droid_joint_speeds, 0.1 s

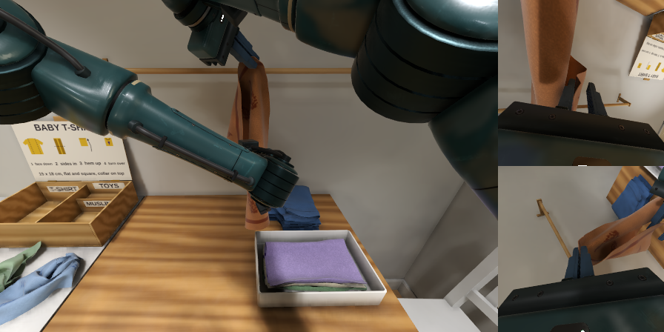R joints 133 -17 -101 40 72 -108 -9, 556 -4 1325, 64 -57 -51, -38 33 -86, 2. L joints 129 1 -122 105 52 -91 121, 549 32 1124, 93 31 -21, -31 95 6, 23. Torso joints 362. Base. Head 0 28. Camera 121 0 1318, 88 0 -47, 0 -100 0

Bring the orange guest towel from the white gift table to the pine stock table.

[0.00, 0.00, 0.00, 0.00, 0.00, 0.00, 0.00, 1.00, 0.00, 0.00, 0.00, 0.00, 0.00, 0.00, 0.00, 0.79, 0.000, 0.000, 0.000, 0.00, 0.00, 0.00]
